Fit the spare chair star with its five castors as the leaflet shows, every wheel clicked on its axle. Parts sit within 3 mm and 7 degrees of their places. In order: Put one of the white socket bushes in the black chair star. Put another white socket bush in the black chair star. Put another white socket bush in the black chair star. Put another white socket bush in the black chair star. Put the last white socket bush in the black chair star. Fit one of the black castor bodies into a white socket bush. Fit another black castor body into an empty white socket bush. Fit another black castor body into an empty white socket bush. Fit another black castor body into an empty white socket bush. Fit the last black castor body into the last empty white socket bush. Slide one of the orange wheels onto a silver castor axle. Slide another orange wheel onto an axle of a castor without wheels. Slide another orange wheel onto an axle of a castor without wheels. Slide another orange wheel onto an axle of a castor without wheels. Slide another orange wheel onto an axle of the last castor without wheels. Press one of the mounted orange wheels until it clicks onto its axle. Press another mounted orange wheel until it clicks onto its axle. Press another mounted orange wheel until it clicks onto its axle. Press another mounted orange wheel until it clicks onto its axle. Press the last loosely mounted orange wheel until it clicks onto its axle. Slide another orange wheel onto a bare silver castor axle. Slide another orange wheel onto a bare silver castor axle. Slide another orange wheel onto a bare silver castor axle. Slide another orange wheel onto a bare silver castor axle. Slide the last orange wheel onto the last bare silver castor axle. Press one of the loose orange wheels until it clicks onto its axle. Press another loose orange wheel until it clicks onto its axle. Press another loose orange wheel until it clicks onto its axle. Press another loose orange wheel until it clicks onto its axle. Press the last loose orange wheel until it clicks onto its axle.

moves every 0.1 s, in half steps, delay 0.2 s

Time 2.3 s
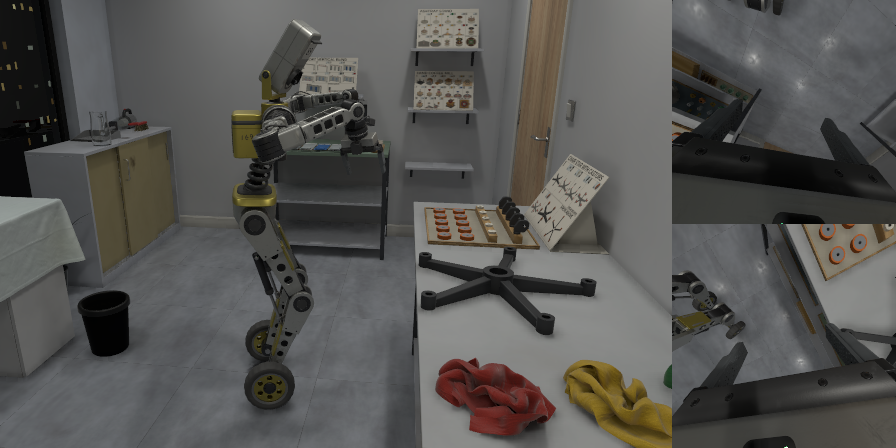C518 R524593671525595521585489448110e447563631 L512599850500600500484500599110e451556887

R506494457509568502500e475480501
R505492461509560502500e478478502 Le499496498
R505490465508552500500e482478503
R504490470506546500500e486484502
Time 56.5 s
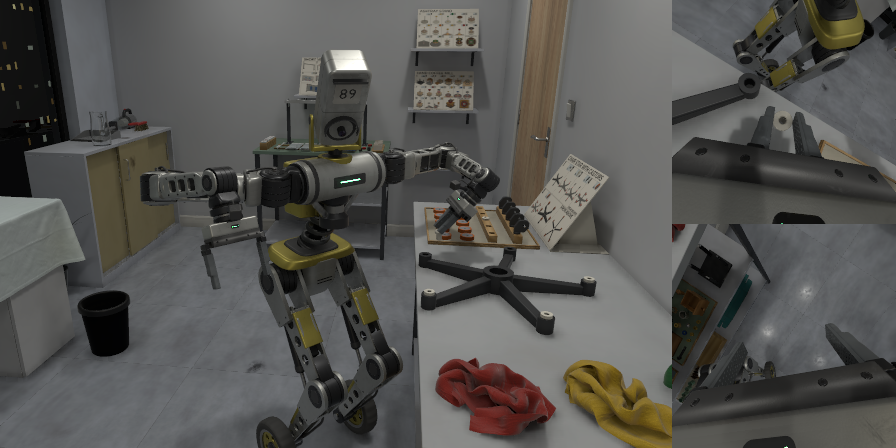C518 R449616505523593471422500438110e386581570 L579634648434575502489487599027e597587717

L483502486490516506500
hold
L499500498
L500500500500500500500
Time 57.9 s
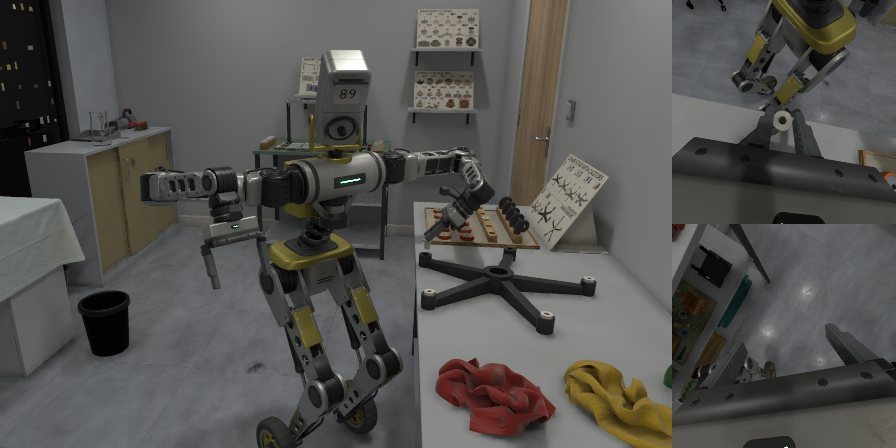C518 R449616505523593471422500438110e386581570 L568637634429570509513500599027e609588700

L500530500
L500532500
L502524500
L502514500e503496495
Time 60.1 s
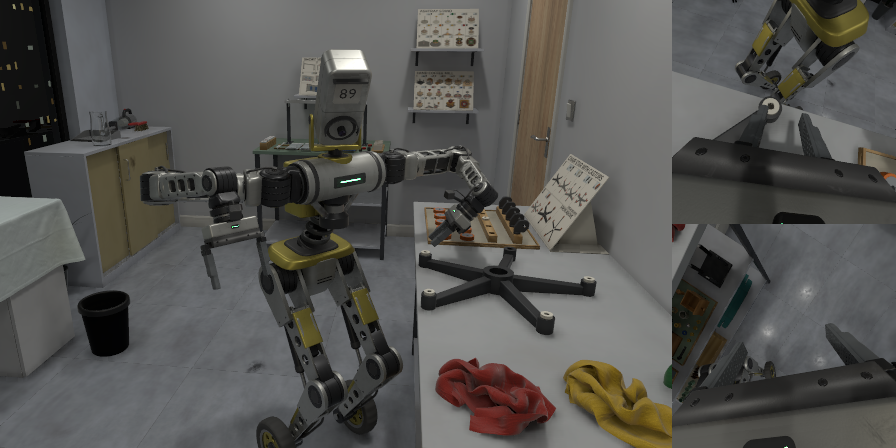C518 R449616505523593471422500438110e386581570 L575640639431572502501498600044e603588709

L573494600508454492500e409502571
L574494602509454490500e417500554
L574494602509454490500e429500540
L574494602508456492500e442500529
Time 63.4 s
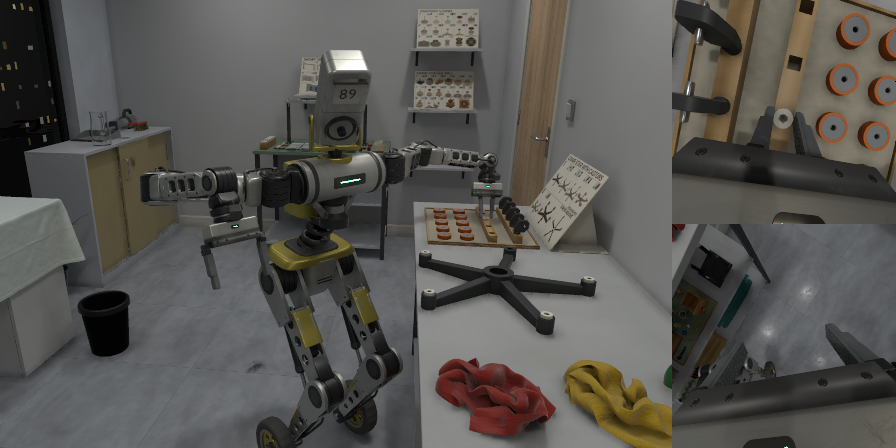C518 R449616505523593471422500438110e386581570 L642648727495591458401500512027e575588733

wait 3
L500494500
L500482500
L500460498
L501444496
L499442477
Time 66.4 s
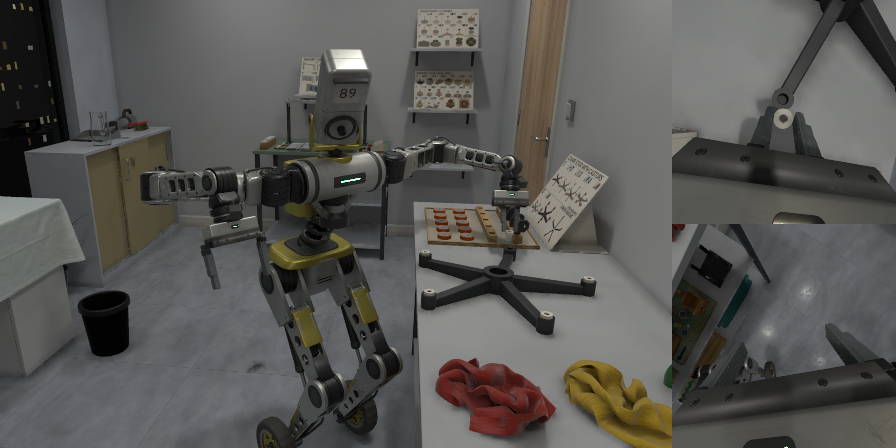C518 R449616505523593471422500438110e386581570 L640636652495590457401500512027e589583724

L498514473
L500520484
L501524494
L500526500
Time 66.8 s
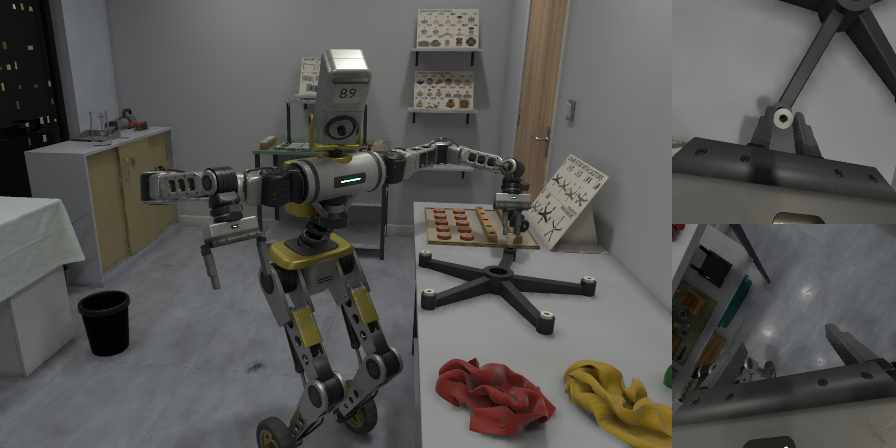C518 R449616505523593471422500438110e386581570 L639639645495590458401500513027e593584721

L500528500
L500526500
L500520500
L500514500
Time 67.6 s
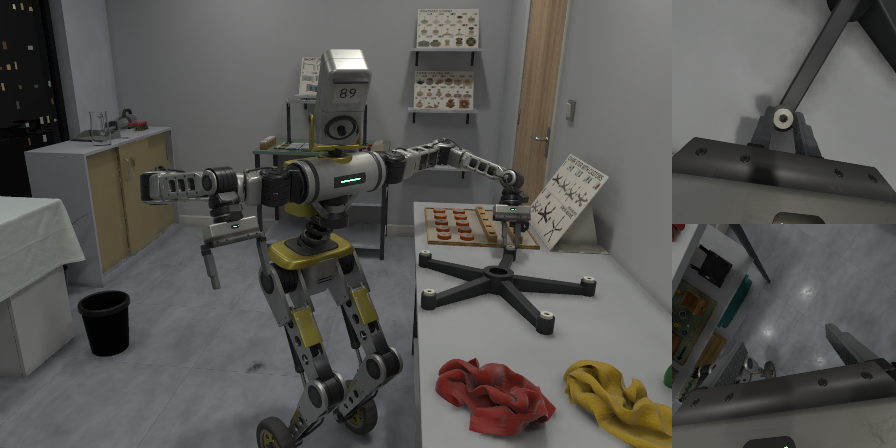C518 R449616505523593471422500438110e386581570 L639647645495590457401500512027e594584720

hold
hold
hold
hold
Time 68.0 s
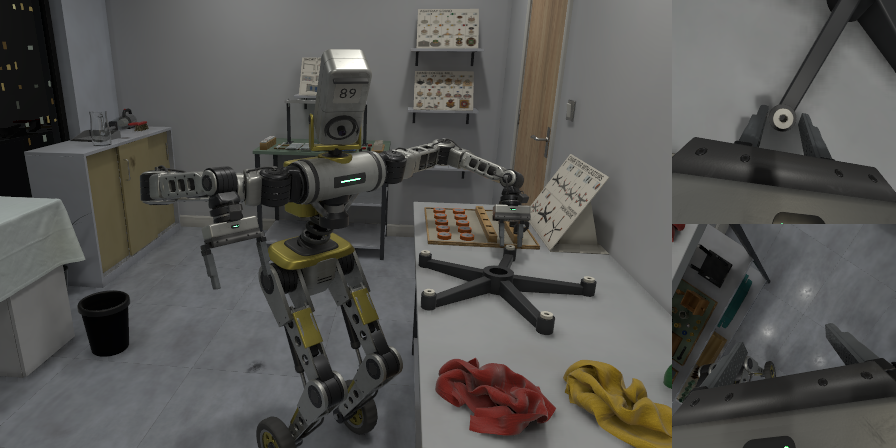C518 R449616505523593471422500438110e386581570 L639647645495590457401500512044e594584720

hold
L501492502
L502480509500498500500
L504464526500492500500e479502520
L507452547498484500500
L515448574497474497500
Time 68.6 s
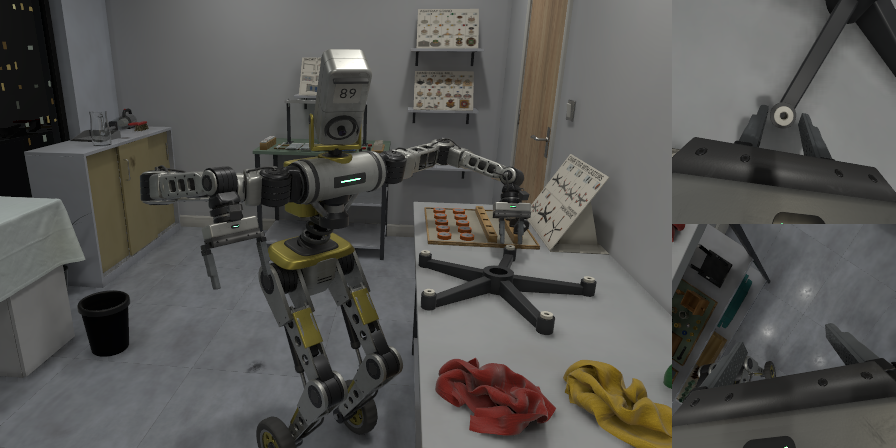C518 R449616505523593471422500438110e386581570 L640644646495590457401500511044e593584721

L520452595497464497500
L521462608497458497500
L524474615497456497500e431494537
L525486619497456497500e435500532
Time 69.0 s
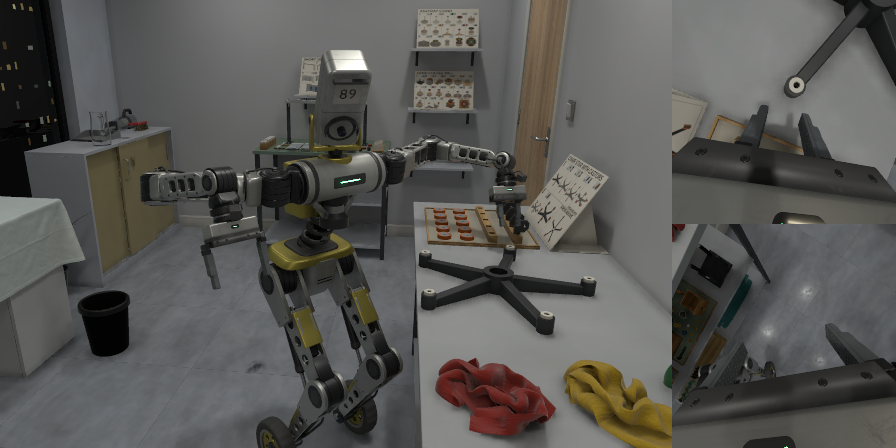C518 R449616505523593471422500438110e386581570 L643633663507589456401502489044e583582728

L524492621495454497506e438500526
L524498623495452497500e443500521
L526500623497452497500e453504515
L525500625497454497500
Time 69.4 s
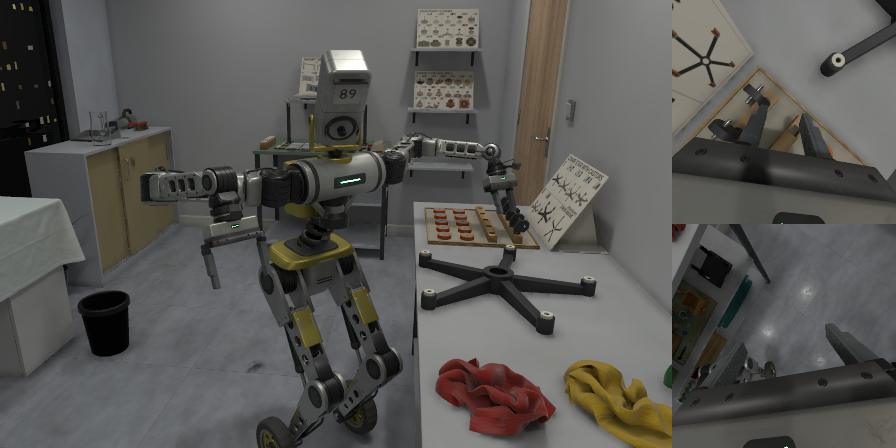C518 R450616505523593471422500438110e386581570 L648630689524587457410503457050e568581735

L525500625497454495500
L523500625497452495500
L523500627497452497500
L523498627497452497500
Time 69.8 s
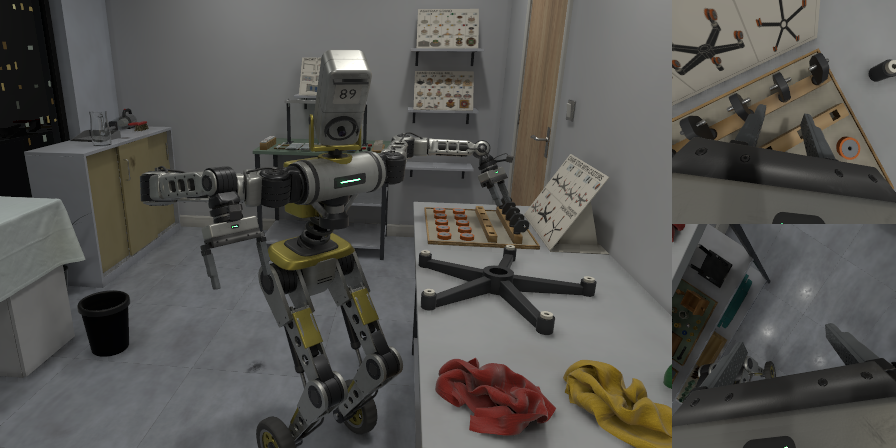C518 R449616505523593471422500438110e386581570 L653630716540585466431503428050e560582738

L523498627497452497500e504510499
L523500625497454497500e517510496
L522504621497456495500e524504494
L523508600499462496500e531510493
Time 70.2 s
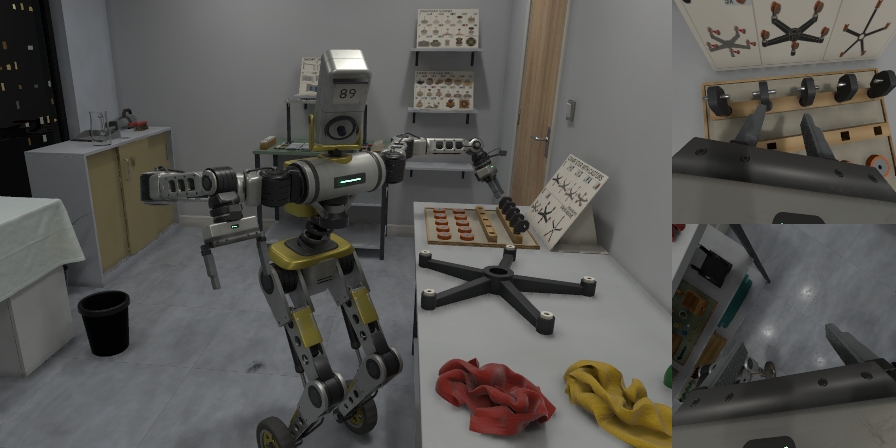C518 R449616505523593471422500438110e386581570 L659630747552583481464501407050e561583738

Re500498500 L522512579499470498500
L517516547498480500500
L511514523500490500500
L506502508502496499500
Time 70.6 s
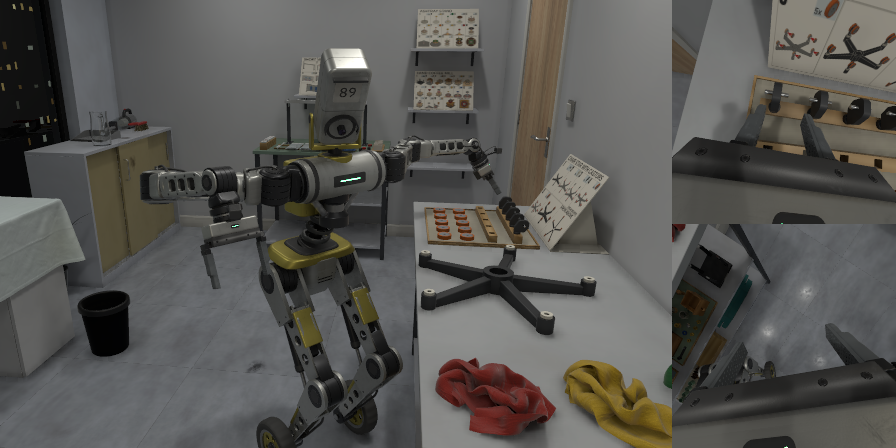C518 R450616505523593471422500438110e386581570 L663633765556582492486500401050e567586736

hold
hold
hold
hold
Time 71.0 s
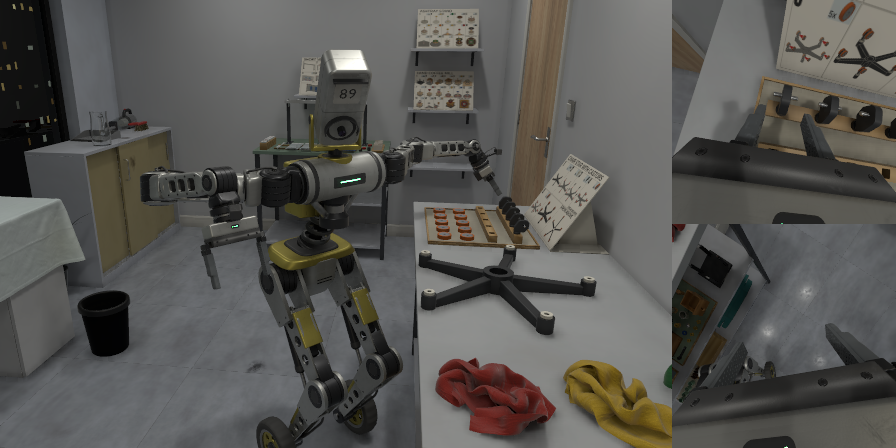C518 R449616505523593471422500438110e386581570 L663633766557582494488501401050e568586736

L504506499
L506514499
L513524499
L517532498
L519536496
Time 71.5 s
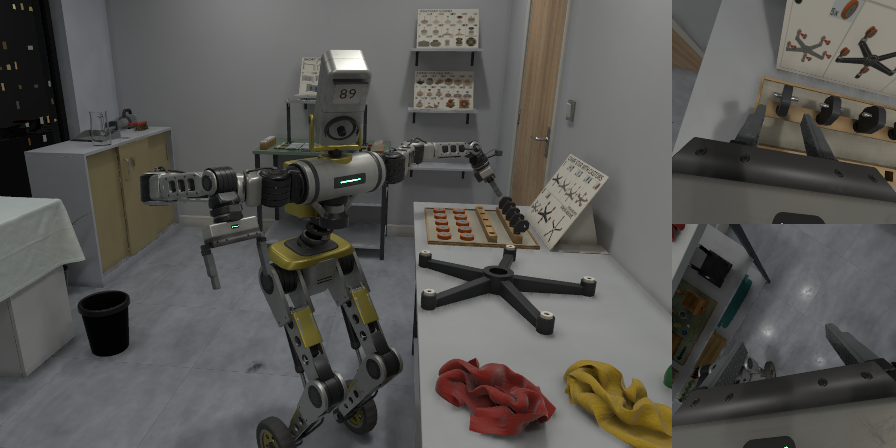C518 R449616505523593471422500438110e386581570 L664635766557582494488501401050e569587735

L517534498
L513526499
L508516500500500500460
L504508501500500500460
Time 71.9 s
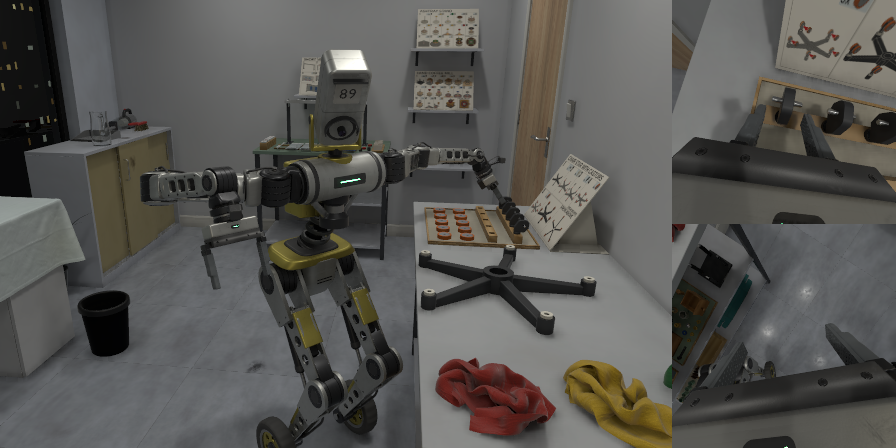C518 R450616505523593471422500438110e386581570 L668642765557582493488501401050e574591733

L502504499500500500468
L500502500
hold
hold
hold
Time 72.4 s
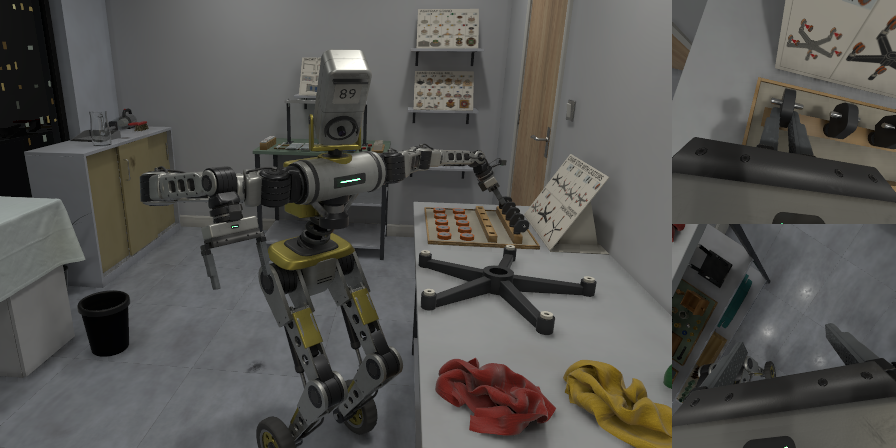C518 R449616505523593471422500438110e386581570 L669644765557582494488501401013e575592732

hold
L500492500
L500480500
L500460500
L502444499
L512434484
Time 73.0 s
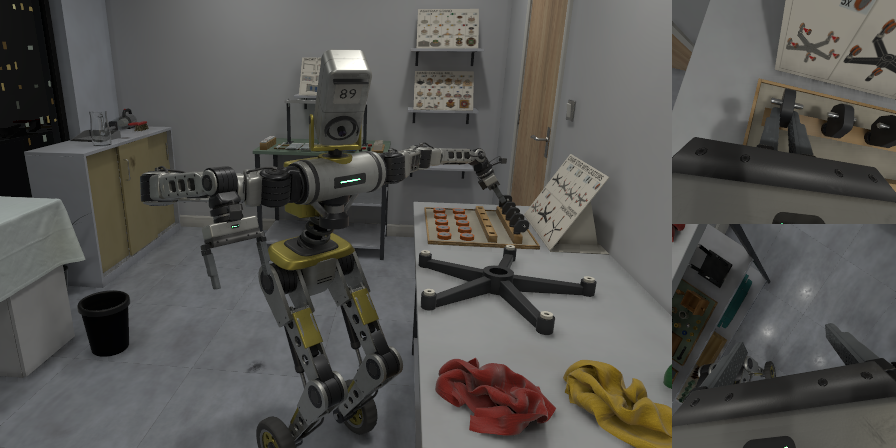C518 R450616505523593471422500438110e386581570 L669640765557582493488501401013e575590733

L523432466
L535434441
L544440418
L540452403
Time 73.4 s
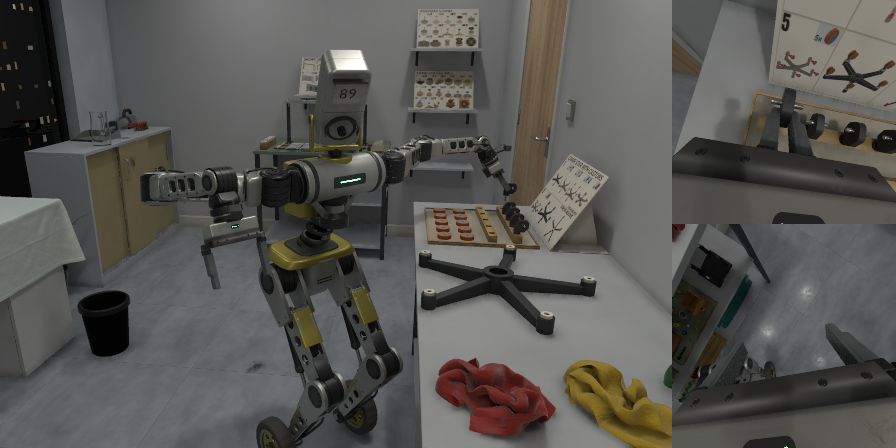C518 R449616505523593471422500438110e386581570 L672627760557582494488501401013e576584733

L527462395
L509474387
L494486379e480478505
L483496374
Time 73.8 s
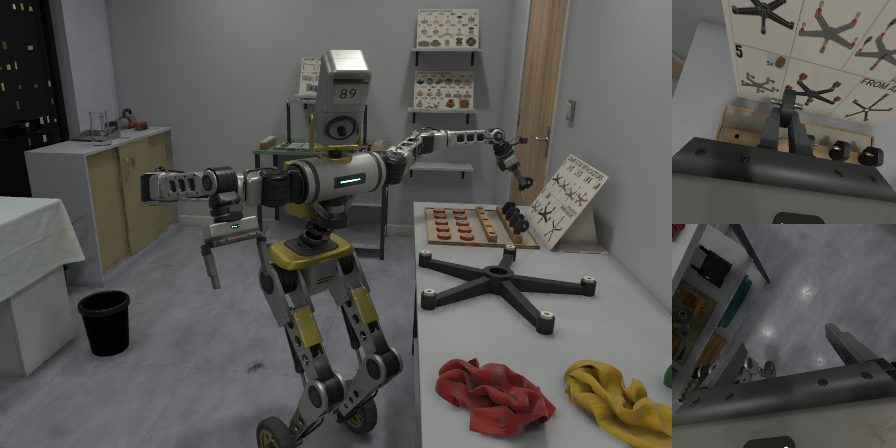C518 R449616505523593471422500438110e386581570 L679617736557582494488501401013e576574731

L477498373
L475500373
L477500373
L478500371
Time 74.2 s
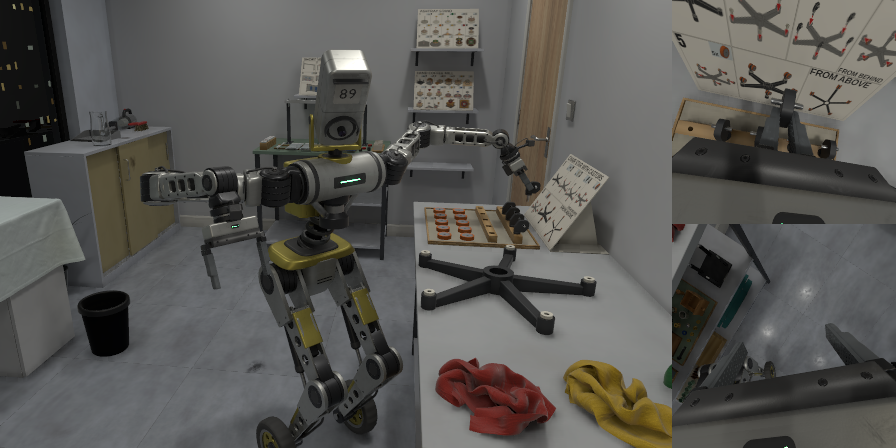C518 R449616505523593471422500438110e386581570 L675616709557582494488501401013e574569731

L478502371498500500500e531500483
L477500373e540512481
L477500373
L477500373
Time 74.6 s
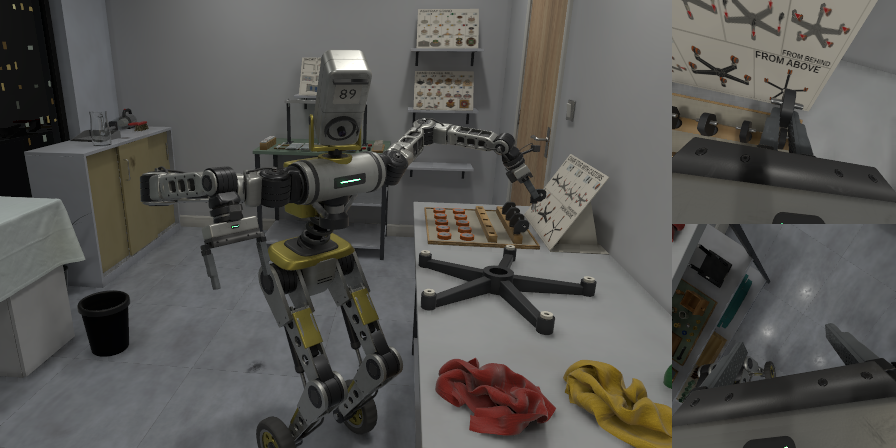C518 R449616505523593471422500438110e386581570 L671616685557582494488501401013e578567728

L477502373
L477500373
L477500373
L477500373
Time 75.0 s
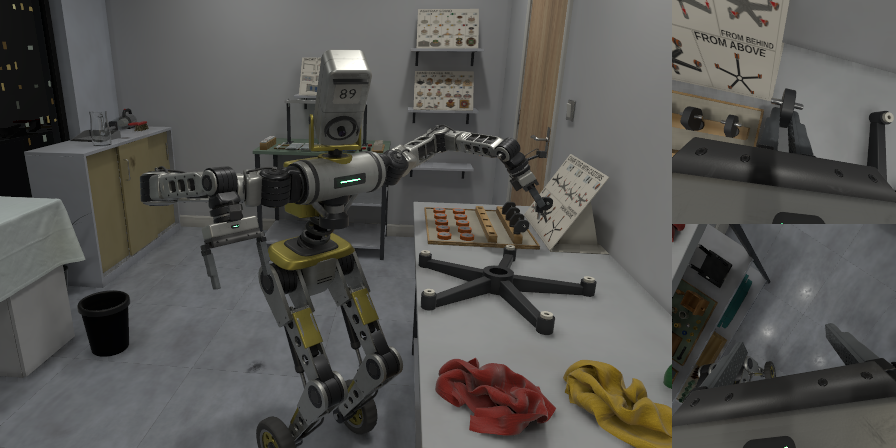C518 R450616505523593471422500438110e386581570 L666616657557582494488501401013e590573721

L477500373
L477500373e563580377
L476500371
L476498371
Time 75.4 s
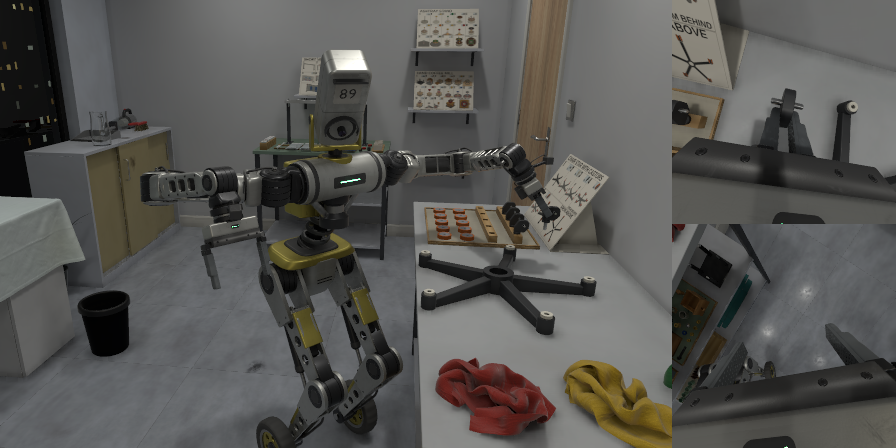C518 R450616505523593471422500438110e386581570 L660616627557582494488500401013e610595696

L475502373
L475502373e513504380
L476500371e506478390
L476498371e499462395
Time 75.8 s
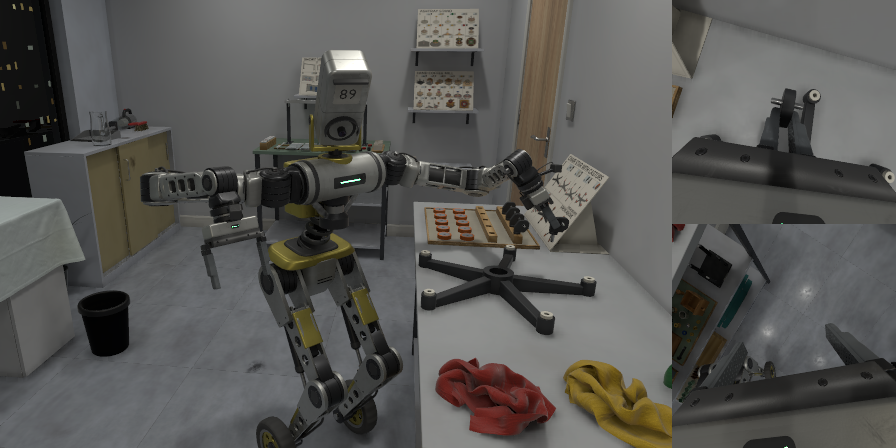C518 R450616505523593471422500438110e386581570 L655617599557582494488501401013e616601668

L475502375e487472390
L467510381e479478400
L457518389e472480403
L444528400e467494416
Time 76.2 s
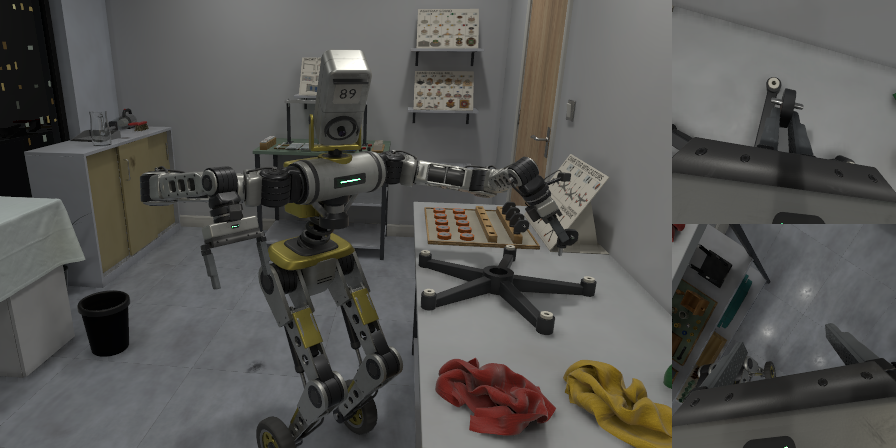C518 R450616505523593471422500438110e386581570 L649617572557582494488501401013e613594644

L434540408498502500500
L432546422
L438544434e465502442
L454534454e474496461
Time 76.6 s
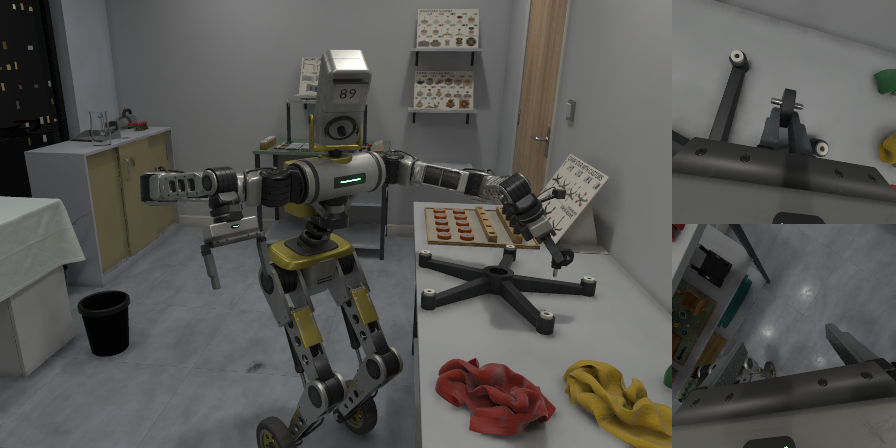C518 R449616505523593471422500438110e386581570 L638623554558581493488501401013e608594630

L472520471
L489510487
L497502497500500500500
L500500502
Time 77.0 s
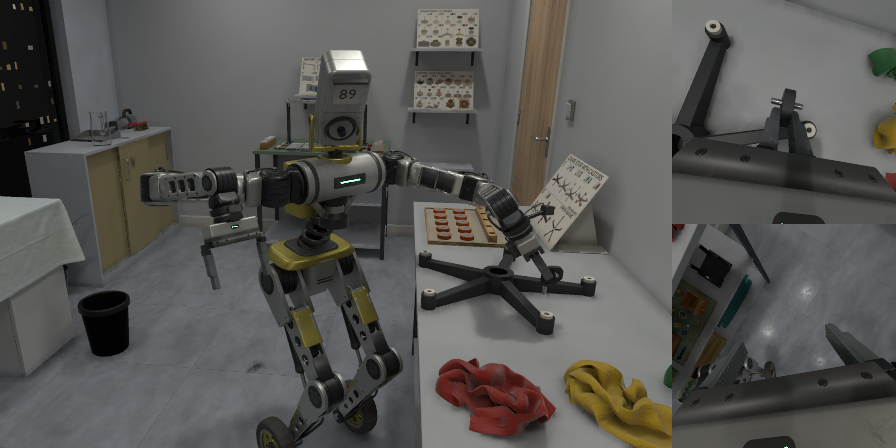C518 R449616505523593471422500438110e386581570 L629630545558581493488500401013e601594620

hold
L500500500
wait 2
L498500489
L496502474
L491504453
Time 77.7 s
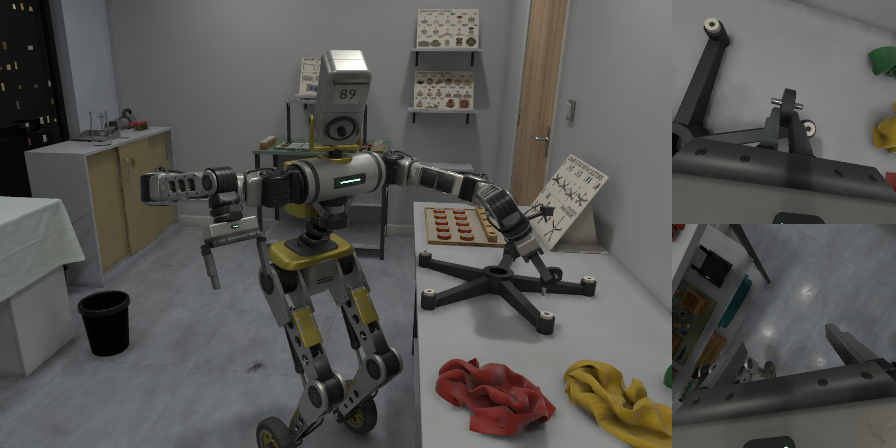C518 R450616505523593471422500438110e386581570 L629630545558581493488500401013e601594620

L488506439
L489510444
L492514457
L496522474
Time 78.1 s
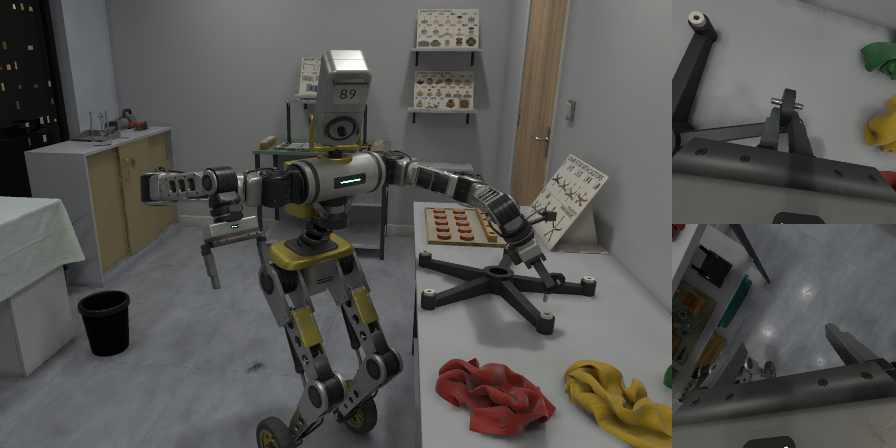C518 R449616505523593471422500438110e386581570 L627631536557582494488501401013e593593612

L497526489
L498532500
L500532500
L502526500
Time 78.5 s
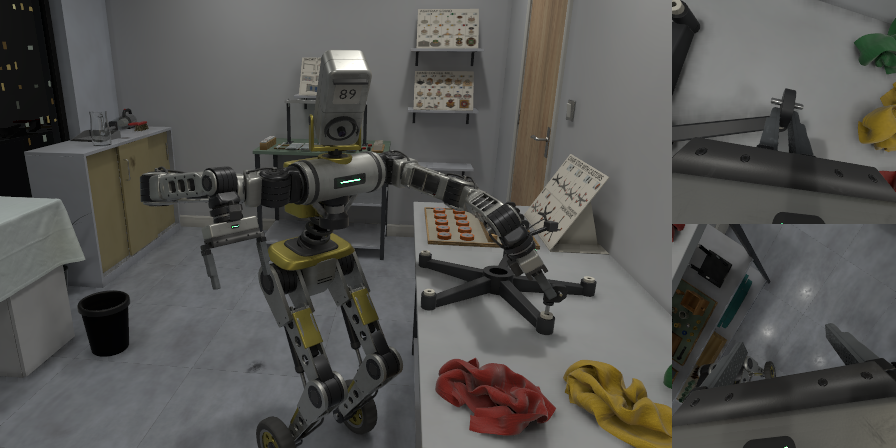C518 R449616505523593471422500438110e386581570 L626635530558581493488500401013e586593605

L500518500
L500508500
hold
hold
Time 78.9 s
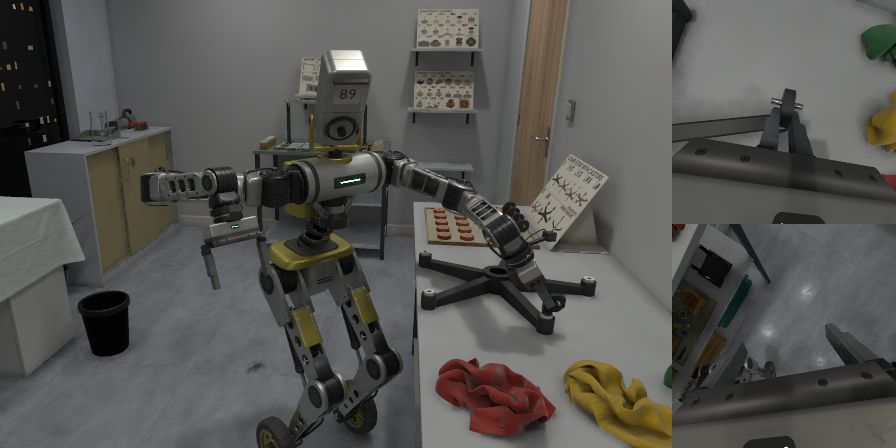C518 R449616505523593471422500438110e386581570 L626641530558581493488500401013e586596606

L500500500
L500500502500500500539
hold
L502498500
hold
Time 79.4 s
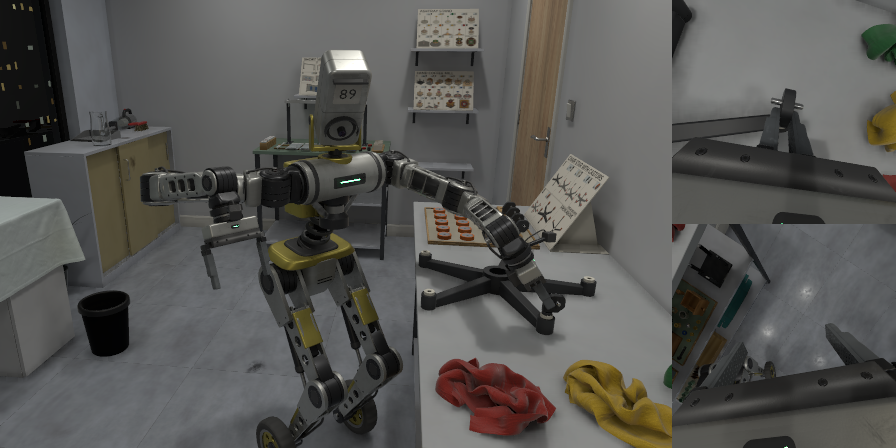C518 R449616505523593471422500438110e386581570 L626641530558581493488500401027e586596606

hold
L500500500
hold
hold
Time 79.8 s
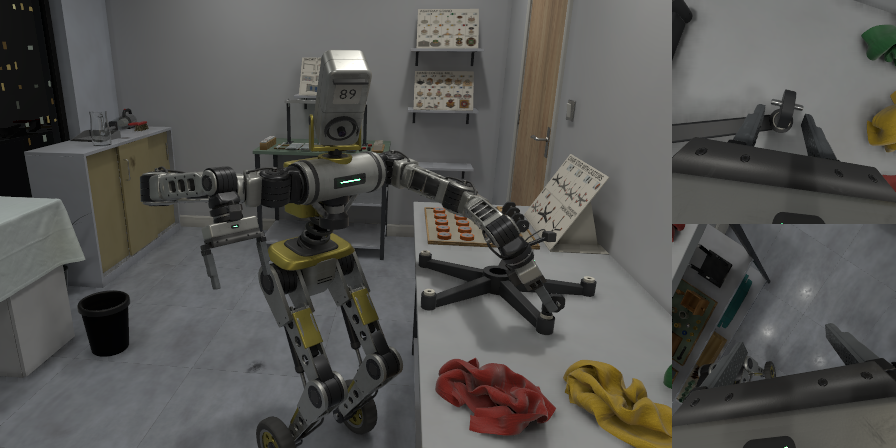C518 R449616505523593471422500438110e386581570 L626641530558581493488500401052e586596606

L494492501
L487484501
L479468503
L473458510
L477458527500500502500
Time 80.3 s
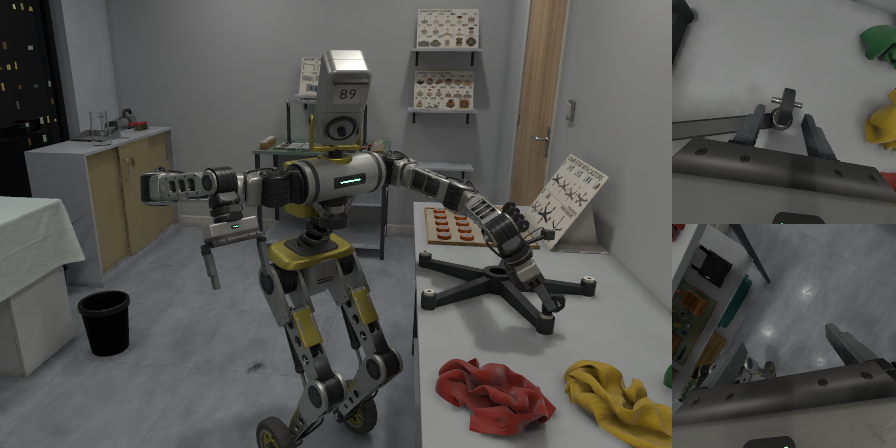C518 R449616505523593471422500438110e386581570 L625639530558581493488500401052e586596606

L490468549501500502500
L512480579501500504500
L527492603501500506500
L535498620502500507500
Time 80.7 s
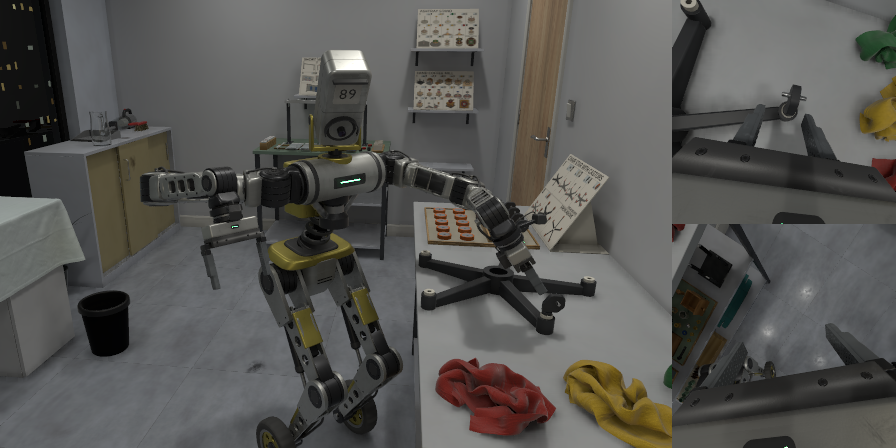C518 R449616505523593471422500438110e386581570 L621630538557582493487500401052e597594616

L538502622502500507500
L538502622502498507500
L538502624502498507500
L538500624502500507500
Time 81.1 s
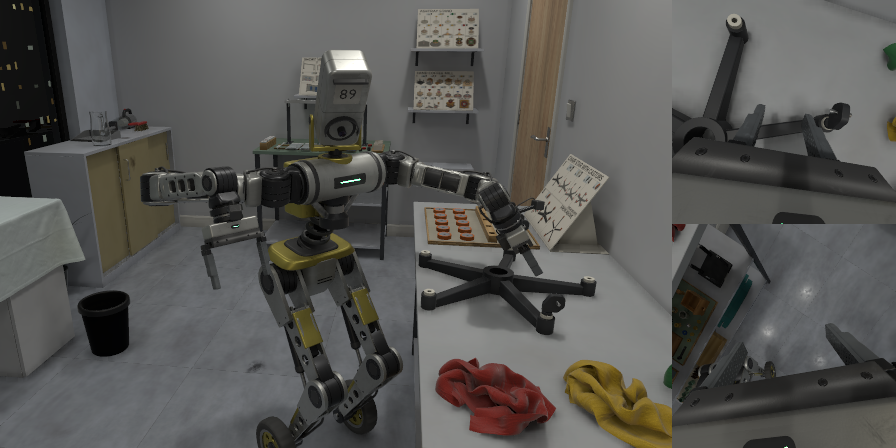C518 R449616505524593471422500438110e386581570 L628629563554584493487500401052e612597640

L538502624502500509497
L538500622
L538500622502500507500
L536500622502500507500
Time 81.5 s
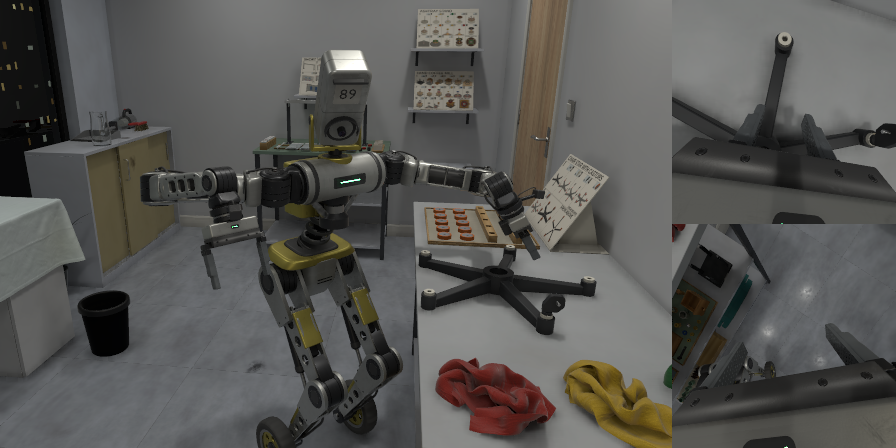C518 R449616505524593471422500438110e386581570 L635629586550586494487500401051e616597660

L536500622501498506500
L536500622501498506500
L534500621502500507500
L532498623502500507500
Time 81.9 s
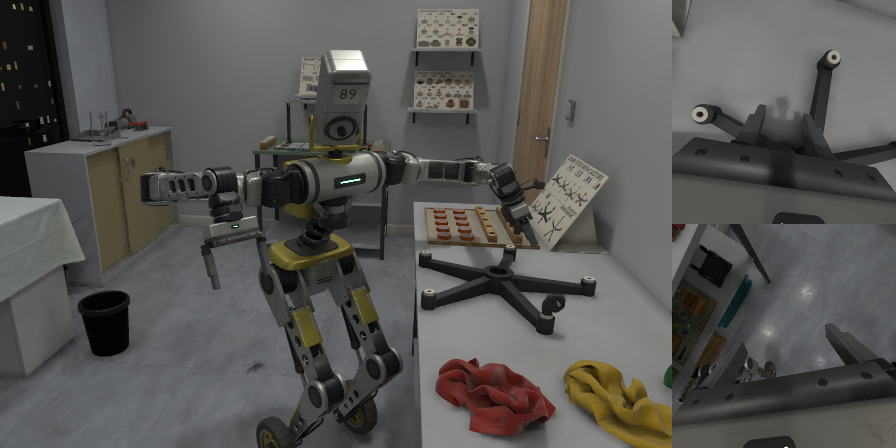C518 R449616505523593471422500438110e386581570 L643629612547588494488500401049e614594686

L528498624501500506500
L523498625501500506500
L519500624502500507500
L517500626501500506500
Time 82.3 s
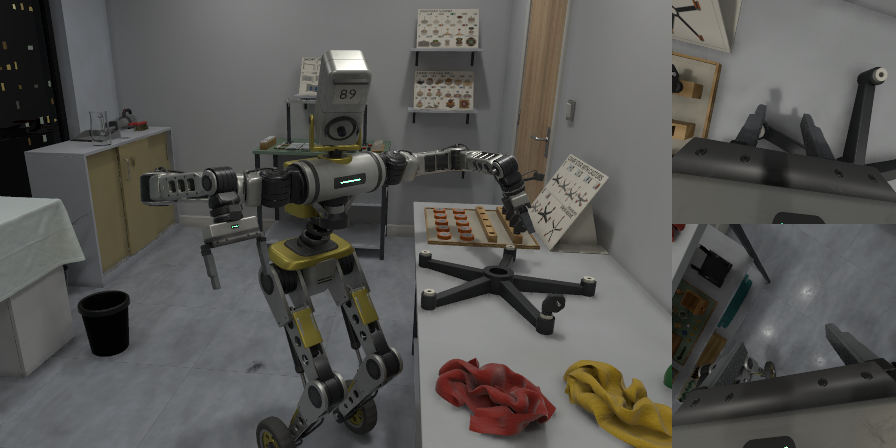C518 R449616505523593471422500438110e386581570 L650629639542590495488500401049e603586709

L515500627501500506500e428472559
L515498627501500506500
L513498625501500506500
L513498625502500507500
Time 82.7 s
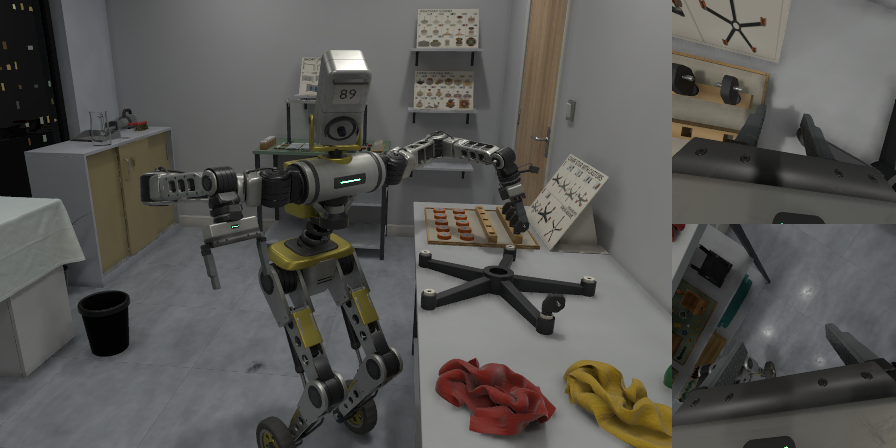C518 R449616505523593471422500438110e386581570 L654629669538593495487500401049e584577727

L515498625
L515500627501500504500e465502518
L515500627501500506500e476508513
L515500625502500507500e488510507
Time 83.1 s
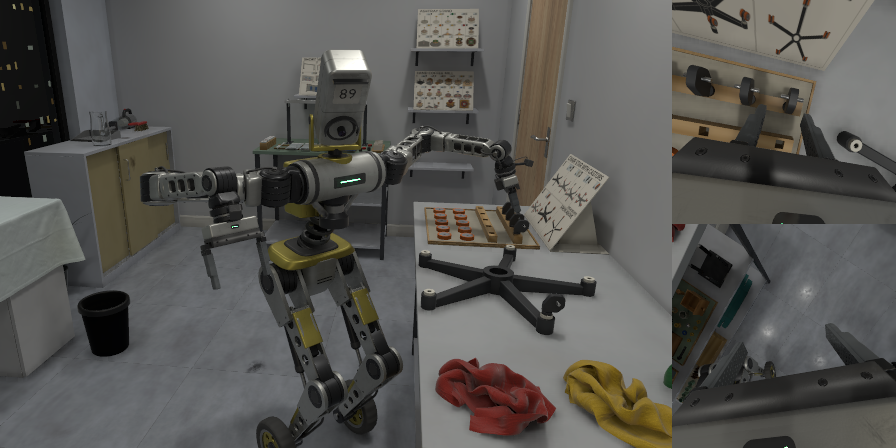C518 R449616505523593471422500438110e386581570 L657628696534594496487500401049e574575732

L513498625502500507500
L513498625502500507500
L514502621
L514510602501500504500
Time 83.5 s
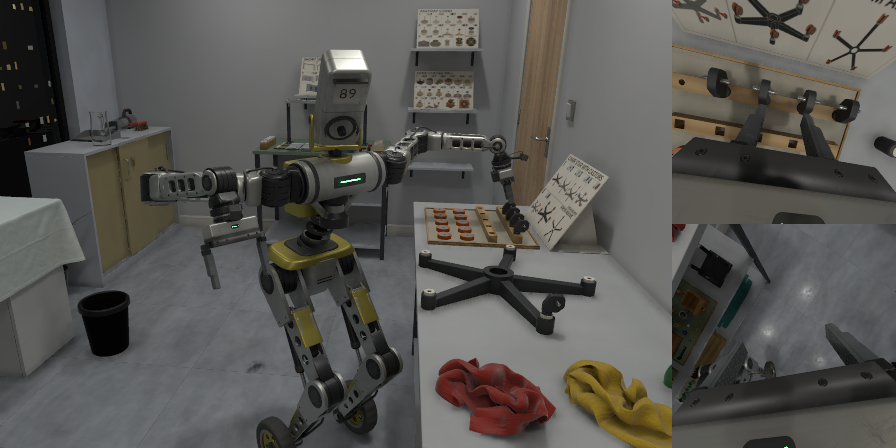C518 R450616505523593471422500438110e386581570 L660628720530595496487500401049e572576733

L512514579
L511516548501500502500
L506512524
L504508509
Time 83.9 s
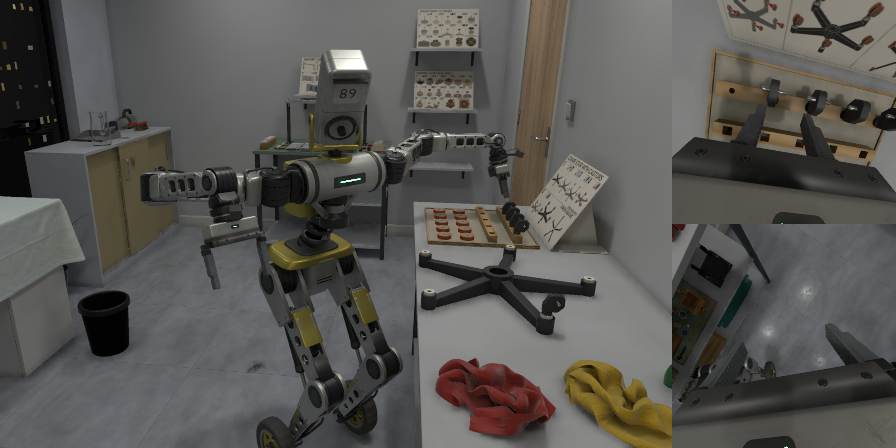C518 R450616505523593471422500438110e386581570 L663630744526596496487499401049e578579731

L501502504
hold
hold
hold
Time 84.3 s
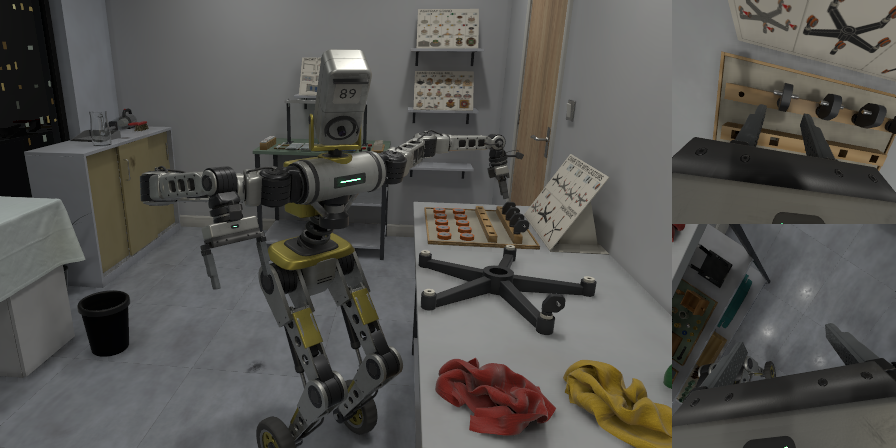C518 R449616505523593471422500438110e386581570 L663632746526597496487500401049e579579730

L500506500
L502514499
L506526499
L508536500
L509542498
